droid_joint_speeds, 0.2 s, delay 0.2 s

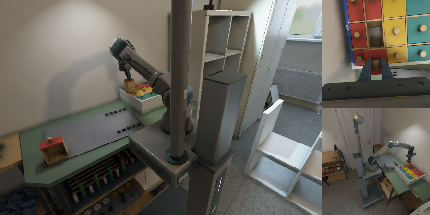R joints -16 59 -53 62 31 71 66, 705 -144 225, -1 -26 -97, -100 4 0, 19. Torso joints 610. Base. Camera -382 501 617, 65 -59 -48, -68 -74 -2

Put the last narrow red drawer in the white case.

[-0.02, 0.08, 0.02, 0.10, 0.05, -0.15, -0.02, 1.00, -0.001, 0.000, 0.000, 0.00]
